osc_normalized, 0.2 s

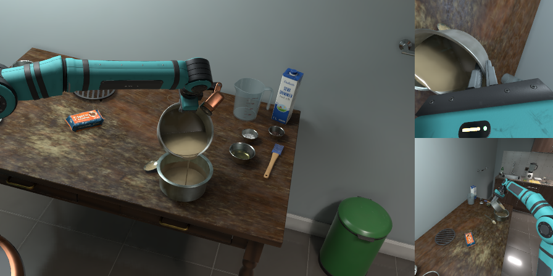R 860 -81 252, 14 48 -86, 27 82 51, 10. Camera 140 -1178 1172, 48 62 -62, 84 -52 13

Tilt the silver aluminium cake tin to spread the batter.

[0.000, 0.000, 0.000, 0.000, 0.000, 0.000, 1.00]
